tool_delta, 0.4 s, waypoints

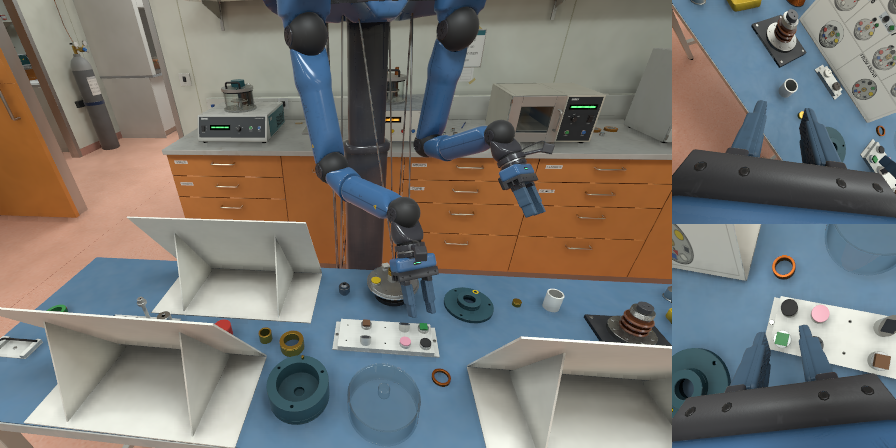R 176 576 574, 14 82 -55, -97 -1 -26, 35. L 495 443 780, 29 70 -65, -77 -24 -60, 40. Base. Camera 647, -2 51 86, 100 3 0

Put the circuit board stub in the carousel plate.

R505494517501499499496 L500500500 B500500500
